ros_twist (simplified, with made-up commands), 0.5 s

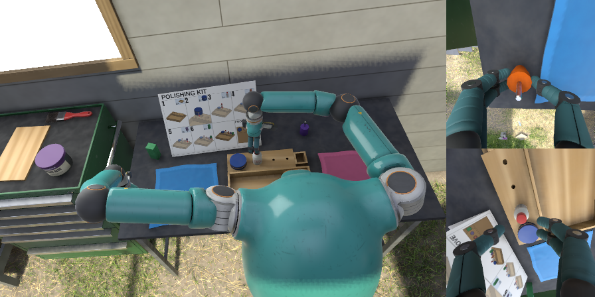R 400 115 165, -1 -2 -100, -96 26 1, 53, tips 0 -35 145, 12 35 147, -12 35 147. L 232 619 52, 0 -1 -100, 0 -100 1, 31, tips 0 24 145, 12 -24 147, -12 -24 147. Base. Camera -321 149 1141, 59 8 -81, -2 -99 -12

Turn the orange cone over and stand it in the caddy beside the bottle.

right_twist: {linear: {x: 0.004, y: -0.029, z: 0.011}, angular: {x: 0.25, y: 0.00, z: 0.04}}
right_gripper: {position: 0.052}
right_thumb: {thumb_x: 0.000, thumb_y: 0.000, thumb_z: 0.000}
right_index: {index_x: 0.000, index_y: -0.003, index_z: 0.000}
right_middle: {middle_x: 0.000, middle_y: -0.002, middle_z: 0.000}
left_twist: {linear: {x: 0.016, y: -0.047, z: 0.082}, angular: {x: -0.13, y: 0.00, z: 0.00}}
left_gripper: {position: 0.016}
left_thumb: {thumb_x: 0.000, thumb_y: 0.000, thumb_z: 0.000}
left_index: {index_x: 0.000, index_y: 0.000, index_z: 0.000}
left_middle: {middle_x: 0.000, middle_y: 0.000, middle_z: 0.000}
cmd_vel: {linear: {x: 0.000, y: 0.000}, angular: {z: 0.000}}
